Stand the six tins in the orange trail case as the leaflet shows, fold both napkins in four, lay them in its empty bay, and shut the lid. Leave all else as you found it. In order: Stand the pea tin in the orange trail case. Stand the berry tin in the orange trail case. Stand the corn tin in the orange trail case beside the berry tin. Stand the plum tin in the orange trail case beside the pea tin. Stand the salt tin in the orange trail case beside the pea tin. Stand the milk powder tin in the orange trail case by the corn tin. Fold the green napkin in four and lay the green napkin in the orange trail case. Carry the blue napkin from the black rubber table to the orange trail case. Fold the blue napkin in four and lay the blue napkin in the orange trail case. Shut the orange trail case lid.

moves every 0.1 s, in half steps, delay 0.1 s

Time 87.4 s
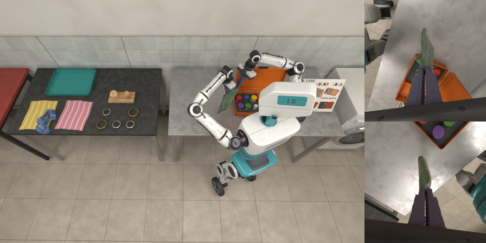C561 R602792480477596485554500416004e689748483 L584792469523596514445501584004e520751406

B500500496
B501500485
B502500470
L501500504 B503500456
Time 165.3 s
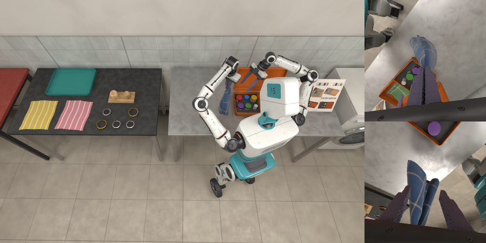C561 R618797485452585478543501410071e715759475 L581778468510599509422503563002e527743412

R544554514490508521506 L493476503490468509500e539456494
R540550513491508519500 L494476501490470509500e539466498
R537544510491506517503 L496478501490472509500e538472500
R527536509494504513500 L497484504495478505500e530480501
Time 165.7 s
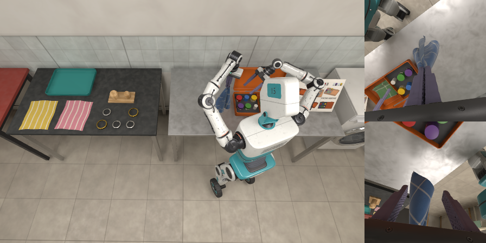C561 R627808487438575476537501407080e732772469 L580772469502600503409501542002e536735411

R519524507496504510500 L498490502497486504500
R510512504497502504500 L498494500498492502500
hold
hold
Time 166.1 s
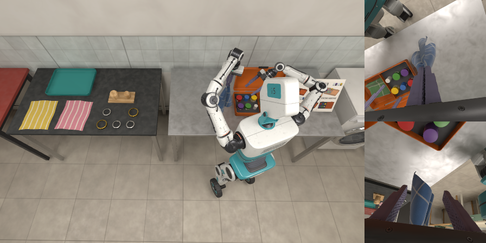C561 R631813489434570475535500406080e738777465 L580770469500600500405500533002e540733412

hold
hold
hold
hold
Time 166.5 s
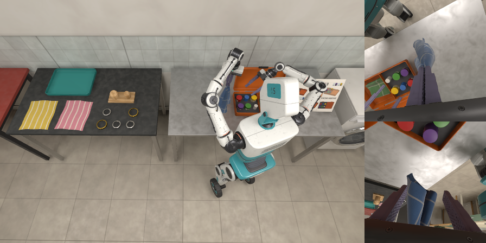C561 R631813489434571475535500406080e738777465 L580770469500600500406500533002e541733412

hold
hold
hold
hold
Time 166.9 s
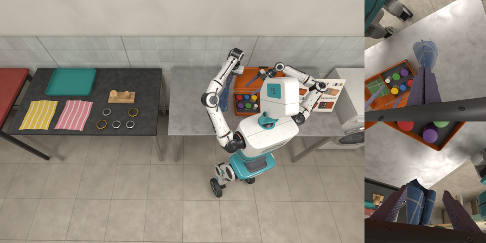C561 R631813489434571475535500406080e738777465 L580770469500600500406500533002e541733412

hold
hold
hold
hold
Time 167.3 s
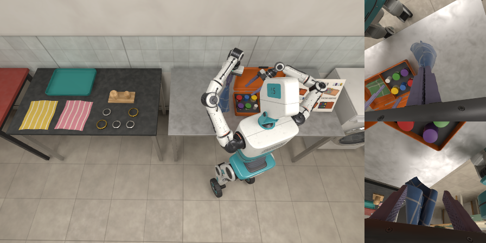C561 R631813489434571475535500406080e738777465 L580770469500600500406500533002e541733412

hold
hold
hold
hold
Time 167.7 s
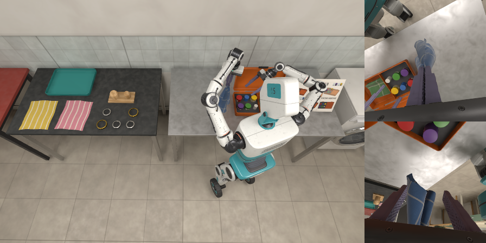C561 R631813489434571475535500406080e738777465 L580770469500600500406500533002e541733412

hold
hold
hold
hold
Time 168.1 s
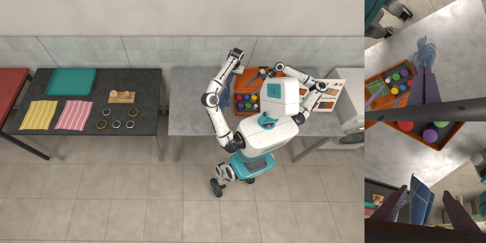C561 R631813489434571475535500406080e738777465 L580770469500600500406500533002e541733412

hold
hold
hold
hold
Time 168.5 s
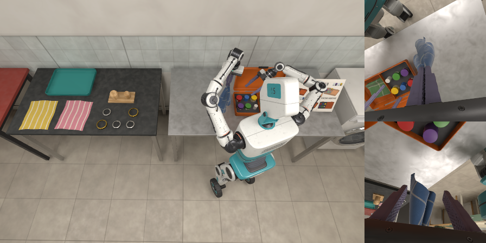C561 R631813489434571475535500406080e738777465 L580770469500600500406500533002e541733412

hold
hold
hold
hold
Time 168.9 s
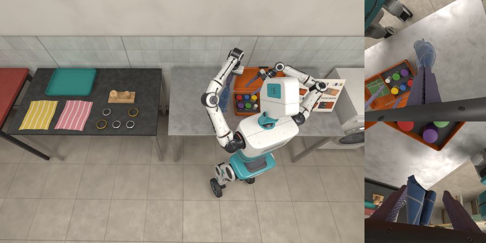C561 R631813489434571475535500406080e738777465 L580770469500600500406500533002e541733412

hold
hold
hold
hold
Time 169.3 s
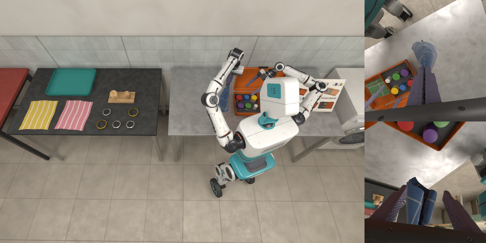C561 R631813489434571475535500406080e738777465 L580770469500600500406500533002e541733412

hold
hold
hold
hold
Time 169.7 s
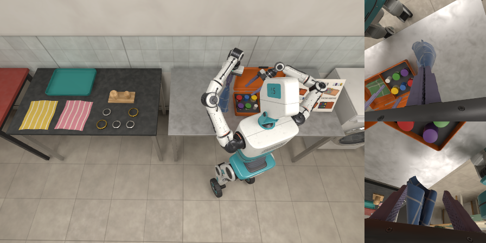C561 R631813489434571475535500406080e738777465 L580770469500600500406500533002e541733412

hold
hold
hold
hold
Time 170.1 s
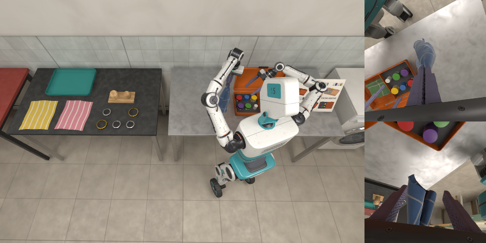C561 R631813489434571475535500406080e738777465 L580770469500600500406500533002e541733412

hold
hold
hold
hold
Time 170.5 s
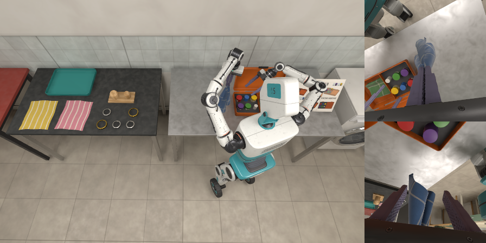C561 R631813489434571475535500406080e738777465 L580770469500600500406500533002e541733412

hold
hold
hold
hold
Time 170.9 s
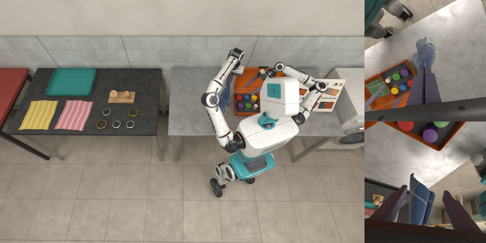C561 R631813489434571475535500406080e738777465 L580770469500600500406500533002e541733412

hold
hold
hold
hold
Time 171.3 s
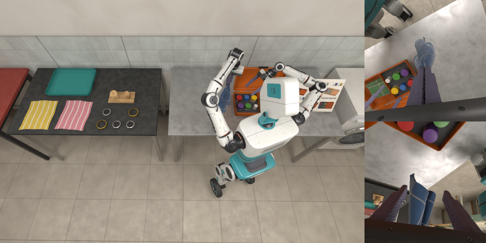C561 R631813489434571475535500406080e738777465 L580770469500600500406500533002e541733412

hold
hold
hold
hold
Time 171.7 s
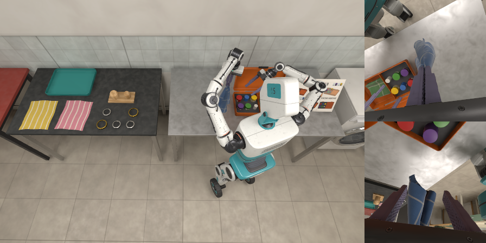C561 R631813489434571475535500406080e738777465 L580770469500600500406500533002e541733412

hold
hold
hold
hold
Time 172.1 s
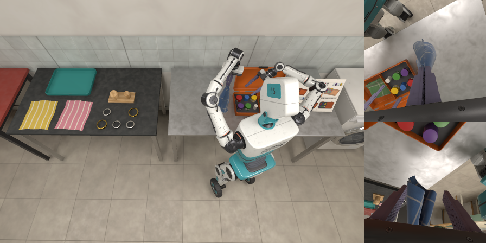C561 R631813489434571475535500406080e738777465 L580770469500600500406500533002e541733412

hold
hold
hold
hold
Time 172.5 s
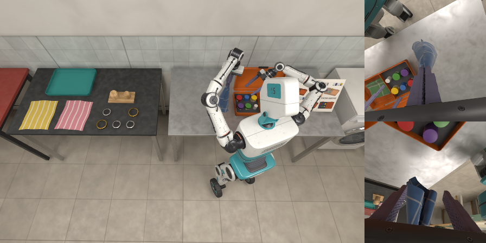C561 R631813489434571475535500406080e738777465 L580770469500600500406500533002e541733412

hold
hold
hold
hold
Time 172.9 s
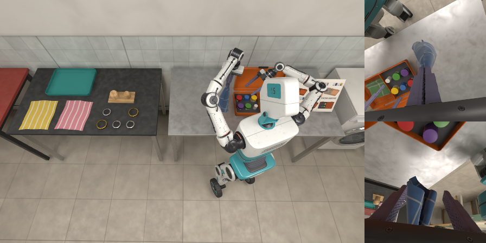C561 R631813489434571475535500406080e738777465 L580770469500600500406500533002e541733412

hold
hold
hold
hold
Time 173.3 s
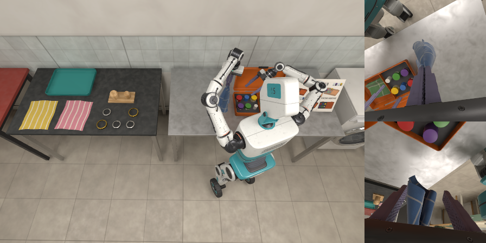C561 R631813489434571475535500406080e738777465 L580770469500600500406500533002e541733412

hold
hold
hold
hold
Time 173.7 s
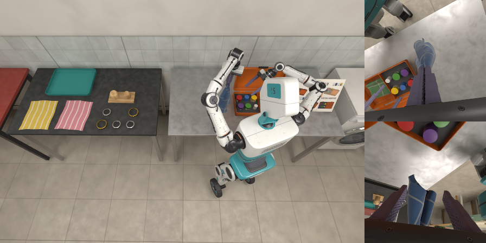C561 R631813489434571475535500406080e738777465 L580770469500600500406500533002e541733412

hold
hold
hold
hold
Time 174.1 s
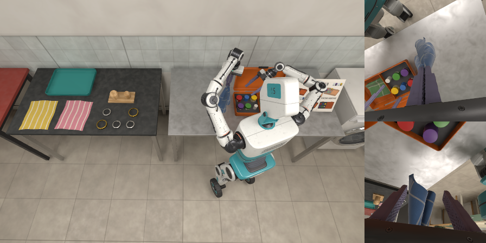C561 R631813489434571475535500406080e738777465 L580770469500600500406500533002e541733412

hold
hold
hold
hold
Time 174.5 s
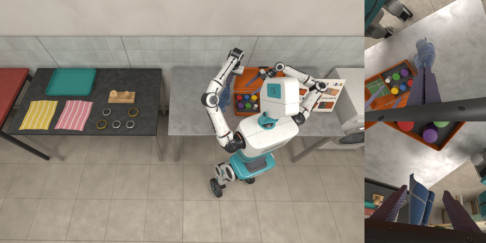C561 R631813489434571475535500406080e738777465 L580770469500600500406500533002e541733412

hold
hold
hold
hold
hold
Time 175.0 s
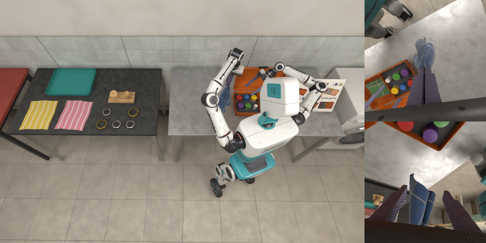C561 R631813489434571475535500406080e738777465 L580770469500600500406500533002e541733412

hold
hold
hold
hold
